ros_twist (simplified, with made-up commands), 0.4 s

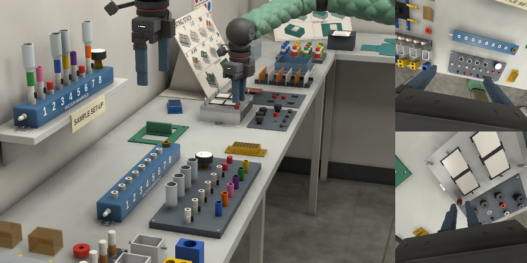R 677 -114 81, 0 0 -100, -34 -94 0, 21. L 693 556 329, 0 0 -100, 0 -100 0, 110. Base. Camera 195 1803 678, 29 -90 -34, -95 -31 0

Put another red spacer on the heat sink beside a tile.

right_twist: {linear: {x: -0.122, y: -0.118, z: 0.023}, angular: {x: 0.00, y: 0.00, z: 0.21}}
right_gripper: {position: 0.026}
left_twist: {linear: {x: -0.001, y: -0.001, z: 0.001}, angular: {x: 0.00, y: 0.00, z: 0.00}}
left_gripper: {position: 0.110}
cmd_vel: {linear: {x: 0.000, y: 0.000}, angular: {z: -0.002}}
